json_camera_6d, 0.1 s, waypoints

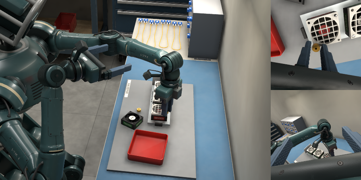R -60 -97 1109, 79 -28 55, 60 54 -59, 110. L 115 76 1371, -3 82 57, 58 -45 68, 22. Base. Camera 917, 2 -82 -58
{"right": {"position": [-0.060, -0.097, 1.109], "rotation": [0.129, -0.797, -0.590, 0.603, 0.535, -0.592], "gripper": 0.110}, "left": {"position": [0.115, 0.076, 1.371], "rotation": [-0.817, -0.353, 0.456, 0.576, -0.454, 0.680], "gripper": 0.022}, "base": [0.000, 0.000, 0.000]}

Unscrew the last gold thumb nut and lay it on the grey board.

{"right": {"position": [-0.060, -0.097, 1.109], "rotation": [0.129, -0.797, -0.590, 0.603, 0.535, -0.592], "gripper": 0.110}, "left": {"position": [0.115, 0.076, 1.371], "rotation": [-0.814, -0.355, 0.459, 0.580, -0.453, 0.678], "gripper": 0.022}, "base": [0.000, 0.000, 0.000]}
